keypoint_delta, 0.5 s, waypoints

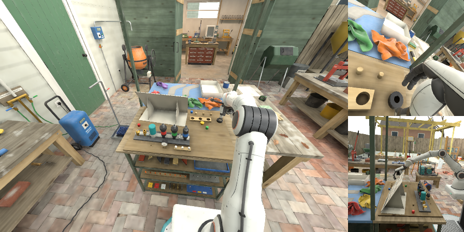R 412 641 766, 1 100 2, 52 -2 85, 63, tips 21 25 177, 33 108 178, 9 109 178, -14 57 94, -30 55 85. Base. Head 6 40. Camera 712, 0 64 77, 100 0 0

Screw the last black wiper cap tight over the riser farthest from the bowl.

R495535502498500496501500504t500500500r500500500l500501500 B500500500
